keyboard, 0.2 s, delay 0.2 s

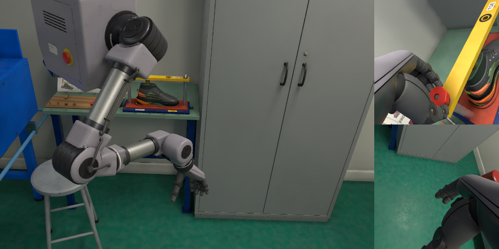R 24 809 884, -14 96 -26, 63 29 72, 96, tips 15 -12 123, 26 105 124, 5 106 125, -16 106 122, -40 102 103. L -287 699 1710, -1 100 0, -57 -1 -83, 28, tips 15 -26 124, 22 -69 125, 5 -69 125, -12 -43 56, -28 -40 51. Base. Camera 1691, 2 51 86, 100 -4 0

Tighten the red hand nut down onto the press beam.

L> a1 f1 e23 x16 thumb 0 -1 -1
